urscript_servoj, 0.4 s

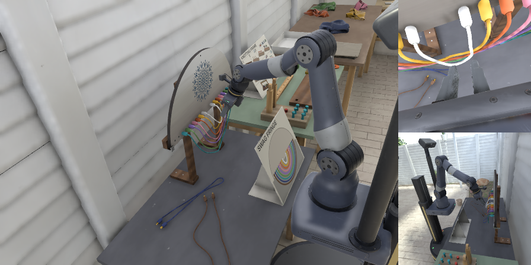R joints 23 27 87 14 43 -31, 558 -169 319, 44 0 -90, -1 -100 0, 23. Torso joints 511. Base. Camera 28 868 1040, 45 -69 -57, -87 -48 -10
servoj([0.3991, 0.4703, 1.5189, 0.2523, 0.7436, -0.5380])
rq_move(202)
set_torso([0.511])
set_base([0.000, 0.000, 0.0000])

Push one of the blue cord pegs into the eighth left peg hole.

servoj([0.2373, 0.4777, 1.6859, 0.3602, 0.5266, -0.6167])
set_base([0.000, 0.000, 0.0004])
